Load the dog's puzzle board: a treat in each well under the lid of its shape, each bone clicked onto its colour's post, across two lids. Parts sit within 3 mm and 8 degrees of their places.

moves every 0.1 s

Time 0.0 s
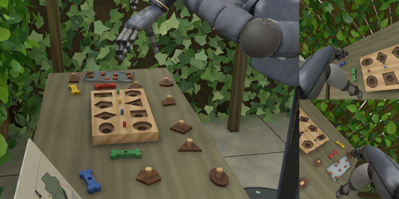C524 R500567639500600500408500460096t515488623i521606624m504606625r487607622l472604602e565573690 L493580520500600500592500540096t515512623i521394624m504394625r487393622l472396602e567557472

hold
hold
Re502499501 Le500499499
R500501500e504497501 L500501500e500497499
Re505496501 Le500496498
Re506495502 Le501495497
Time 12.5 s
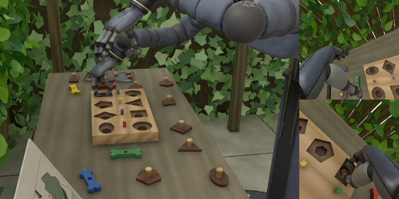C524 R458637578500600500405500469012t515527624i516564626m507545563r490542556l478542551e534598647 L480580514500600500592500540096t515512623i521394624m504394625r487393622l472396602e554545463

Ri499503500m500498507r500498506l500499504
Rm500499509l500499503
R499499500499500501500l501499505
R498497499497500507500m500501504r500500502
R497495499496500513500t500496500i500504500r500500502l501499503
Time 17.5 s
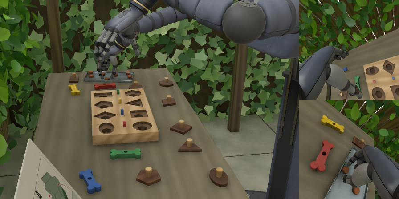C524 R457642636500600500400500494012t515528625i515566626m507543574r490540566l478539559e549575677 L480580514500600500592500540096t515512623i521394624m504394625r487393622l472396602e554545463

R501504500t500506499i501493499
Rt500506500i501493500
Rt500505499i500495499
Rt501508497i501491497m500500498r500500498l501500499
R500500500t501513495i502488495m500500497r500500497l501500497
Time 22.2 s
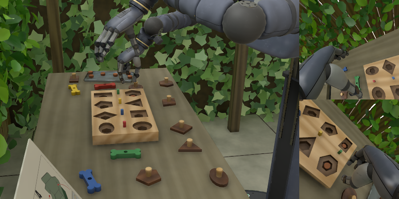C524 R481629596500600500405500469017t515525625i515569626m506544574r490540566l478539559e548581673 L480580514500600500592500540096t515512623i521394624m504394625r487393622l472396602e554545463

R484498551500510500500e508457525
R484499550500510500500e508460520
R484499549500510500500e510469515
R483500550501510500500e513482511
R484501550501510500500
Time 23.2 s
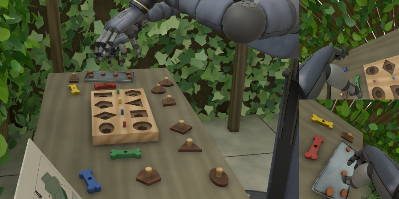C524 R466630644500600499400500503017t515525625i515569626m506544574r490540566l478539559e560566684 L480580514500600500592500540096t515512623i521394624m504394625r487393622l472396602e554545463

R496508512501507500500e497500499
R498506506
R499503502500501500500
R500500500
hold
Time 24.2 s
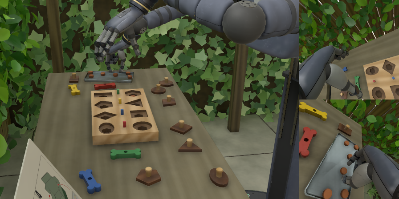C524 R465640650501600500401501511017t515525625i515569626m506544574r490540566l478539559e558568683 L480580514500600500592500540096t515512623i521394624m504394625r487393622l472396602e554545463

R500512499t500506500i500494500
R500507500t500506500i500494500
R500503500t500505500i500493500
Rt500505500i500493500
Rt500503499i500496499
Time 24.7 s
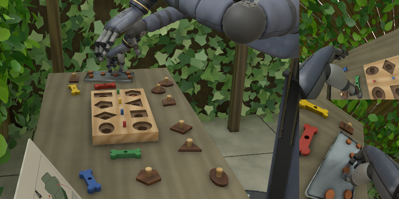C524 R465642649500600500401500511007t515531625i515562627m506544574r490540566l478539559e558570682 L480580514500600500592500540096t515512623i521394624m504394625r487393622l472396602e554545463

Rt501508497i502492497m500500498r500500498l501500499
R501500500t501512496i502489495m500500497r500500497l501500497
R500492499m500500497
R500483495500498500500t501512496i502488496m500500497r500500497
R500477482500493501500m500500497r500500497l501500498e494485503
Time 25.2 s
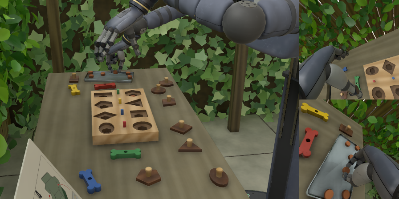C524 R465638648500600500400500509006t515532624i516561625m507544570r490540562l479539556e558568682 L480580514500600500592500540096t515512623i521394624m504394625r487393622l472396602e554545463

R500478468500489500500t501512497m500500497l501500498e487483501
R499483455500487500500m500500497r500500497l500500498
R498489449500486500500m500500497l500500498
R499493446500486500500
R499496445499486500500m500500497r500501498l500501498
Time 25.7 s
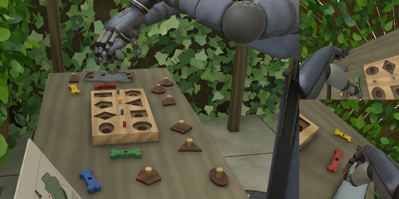C524 R464631625500600501401500487006t515532624i516561625m507544566r490540559l479540554e549566680 L480580514500600500592500540096t515512623i521394624m504394625r487393622l472396602e554545463

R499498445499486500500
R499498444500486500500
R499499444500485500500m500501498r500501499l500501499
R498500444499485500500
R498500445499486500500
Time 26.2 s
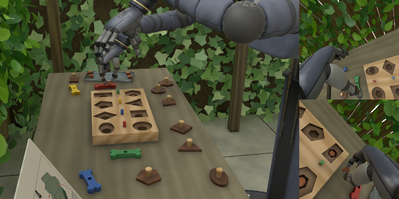C524 R463631592501600500409501458006t515532624i516561625m507545563r490541557l478541552e539584665 L480580514500600500592500540096t515512623i521394624m504394625r487393622l472396602e554545463

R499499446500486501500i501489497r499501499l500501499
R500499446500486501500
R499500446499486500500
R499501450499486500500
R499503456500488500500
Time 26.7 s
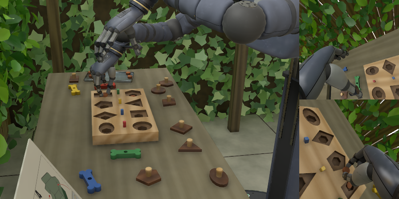C524 R462631563500600500423500436006t515532624i516561626m507545563r490542556l478542551e528593645 L480580514500600500592500540096t515512623i521394624m504394625r487393622l472396602e554545463

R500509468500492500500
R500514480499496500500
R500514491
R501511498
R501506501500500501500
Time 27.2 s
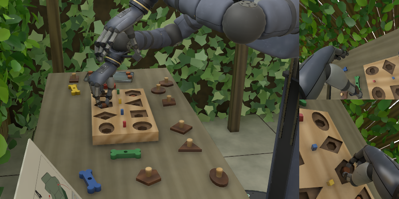C524 R462637556500600500427500432006t515532624i516561626m507545562r490542556l478542551e526597637 L480580514500600500592500540096t515512623i521394624m504394625r487393622l472396602e554545463

hold
hold
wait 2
R499500500t501506498i501494498
Rt501500500i500499500
R499500500t500498500i500502500
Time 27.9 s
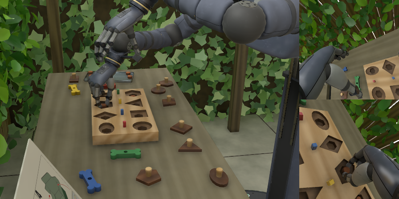C524 R462637556500600500427500431008t516531624i516562626m507545563r490542556l478542551e526597637 L480580514500600500592500540096t515512623i521394624m504394625r487393622l472396602e554545463

Rt500497500i500503500
Rt500497500i500504500
Rt500496500i500504500m500500502r500499502l500499501
Rt500498500m500498507l501498505
Ri499502500m500498507r500499506l500499503
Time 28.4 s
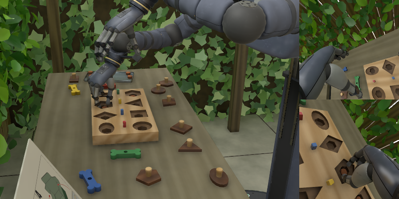C524 R461637556500600500427500431013t515527624i516566626m507544567r490541558l478541554e526597637 L480580514500600500592500540096t515512623i521394624m504394625r487393622l472396602e554545463

R500498500i499502500m500498505r500499504l501498505
R500491500m500499504l501499504
R500483504t499497500i499504500r500500502
R498482518500501500500t500497500i500503500r500500502l500500502
R496485533500503499500i500501500m499501502r500500502l500500502
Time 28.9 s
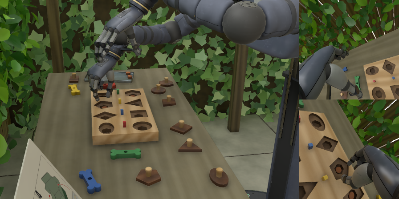C524 R461631561499600500426500432017t515525624i515570626m507542572r490540563l479539558e526594640 L480580514500600500592500540096t515512623i521394624m504394625r487393622l472396602e554545463

R495490545500504499500t500499500r500500502
R494493551500505500500r500500502
R493497554500505500500m500501501r500500502
R493498553500505500500
R494499553500505500500
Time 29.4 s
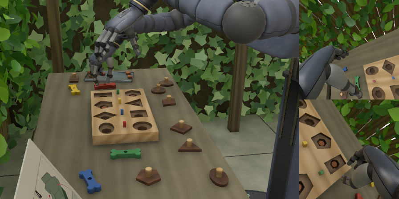C524 R458628589500600500420500439018t515524624i515570626m506543574r490540566l479539560e533586659 L480580514500600500592500540096t515512623i521394624m504394625r487393622l472396602e554545463

R494500553500505500500m500500501
R493500553500505500500
R493500553500505500500
R493500554501505500500
R493500553501505499500
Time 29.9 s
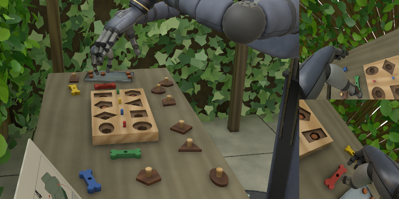C524 R454628618500600500415500447018t515524624i515570626m506543574r490540566l479539560e541572673 L480580514500600500592500540096t515512623i521394624m504394625r487393622l472396602e554545463

R493501553500505500500
R494502553500505500500
R494503549500505500500
R494504544500505500500
R496505536501505500500
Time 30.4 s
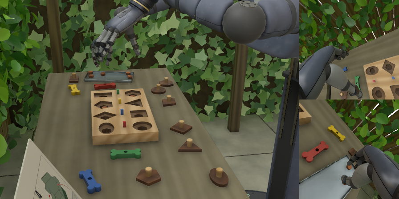C524 R451630645500600500410500455018t515524624i515570626m506543574r490540566l479539560e545561679 L480580514500600500592500540096t515512623i521394624m504394625r487393622l472396602e554545463

R497506528501505500500e500493502
R498507518500504500500
R499508510500503500500
R500506504
hold
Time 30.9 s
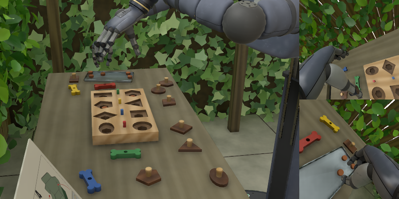C524 R450633652500600500408500460018t515524624i515570626m506543574r490540566l479539560e546560680 L480580514500600500592500540096t515512623i521394624m504394625r487393622l472396602e554545463

hold
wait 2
R500508499
R500517499
R500520500
R500516501t500504500i500495500
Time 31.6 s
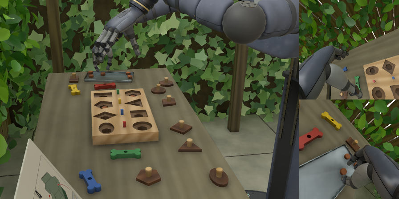C524 R450638652500600500408500460018t515524624i515570626m506543574r490540566l479539560e546566678 L480580514500600500592500540096t515512623i521394624m504394625r487393622l472396602e554545463

R501512500t500505500i500494500
R501508500t500505500i500494500
Rt500505500i501493500
Rt500504500i501493500
Rt500501500i500497500
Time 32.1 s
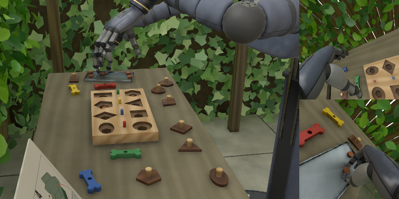C524 R451642652500600500408500460008t515530625i516562626m506543574r490540566l479539560e546569677 L480580514500600500592500540096t515512623i521394624m504394625r487393622l472396602e554545463

Rt500504499i500495498m500500499
R500499500t500509497i501491496m500500497r500500497l500500498
R500492499t501512496i502489496l501500497
R501483497500499500500m500500497r500500497
R505475489500498500500t502512497i502489497m500500497r500500497l501501497
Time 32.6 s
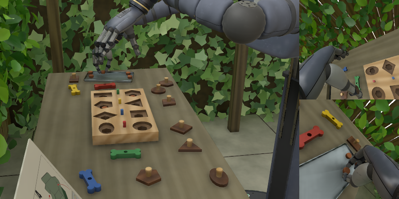C524 R451639651500600500408500460006t515531624i516560625m506544572r490540563l479539557e546566678 L479580514500600500592500540096t515512623i521394624m504394625r487393622l472396602e554545463

R510472478500497500500t501511497m500500497r500500497
R516475466500495500500m500500497l500500498
R520482457500495500500m500500497r500500497l500500498
R521489452500495499500
R521494452500495499500m500500497r500501497l500501498
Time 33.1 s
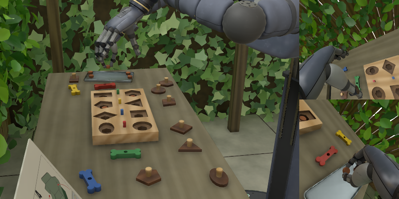C524 R459628632500600501412500453006t515531624i516560626m506544567r490540559l479540554e545553681 L480580514500600500592500540096t515512623i521394624m504394625r487393622l472396602e554545463

R521497452499495500500
R521498452499495500500m500500497l500501498
R522499451500495500500
R522500451500495500500m500501498r500501499
R521500451499495500500
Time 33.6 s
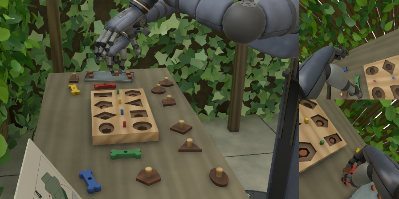C524 R470627606500600500417500445007t515531624i516560626m506544564r490541557l478541552e545567677 L480580514500600500592500540096t515512623i521394624m504394625r487393622l472396602e554545463

R521500451499495500500
R521500451500495500500t502511497r500501499
R522501452500495499500
R522502452500495499500
R521503453500495500500
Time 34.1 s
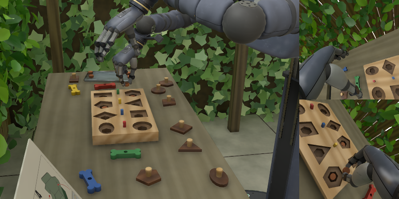C524 R482627579501600500422500437007t516531624i516560626m506545563r490542556l478541551e540586664 L480580514500600500592500540096t515512623i521394624m504394625r487393622l472396602e554545463

R519505457500495501500
R517508462500496500500
R513511471500496500500
R509513480500497500500
R505513490
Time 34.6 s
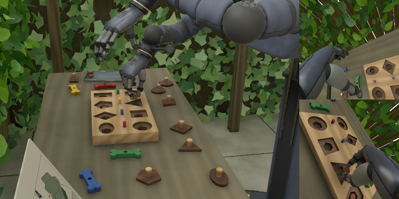C524 R489632561500600501427500432007t516531624i516560626m506545563r490542556l478541551e537597651 L480580514500600500592500540096t515512623i521394624m504394625r487393622l472396602e554545463

R502510497
hold
R500502500
hold
R500500500
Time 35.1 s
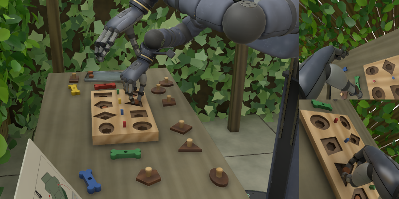C524 R490635560500600500427500431007t516531624i516560626m506545563r490542556l478541551e538598650 L480580514500600500592500540096t515512623i521394624m504394625r487393622l472396602e554545463

Rt501509498i501492497
R500499500t500503499i500497499
R499500499t500499500i500501500
Rt500498500i500502500
Rt500497500i500503500
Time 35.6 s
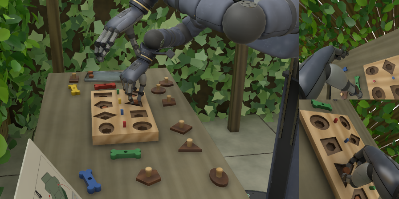C524 R489635560500600500427500431010t516529624i516562626m506545563r490542556l478541551e538599650 L480580514500600500592500540096t515512623i521394624m504394625r487393622l472396602e554545463

hold
Ri499503500m500500501r500500501l500500501
Rt500501500i500503500m500499505r500500503
Rt500501500i500502500m500499504r500499504l501498505
Ri500501500m500499507r500497504l500499504
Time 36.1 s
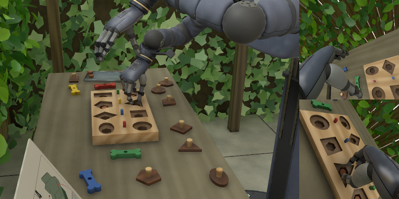C524 R489635560500600500427500431012t516528624i516565625m507544567r490541559l479540554e538599650 L480580514500600500592500540096t515512623i521394624m504394625r487393622l472396602e554545463

R500498500i499501500r500497504 L501500499
R500491500m500500504r500499503l500500502 L503497493
R498483504t499497500i499504500m500500502r500500502 L507494485
R491482516500503500500i500503500m500500502r500500502l500500502 L513493474500501500500
R483484530500505500500m500500502r500500502l500500502 L517495465500502500500
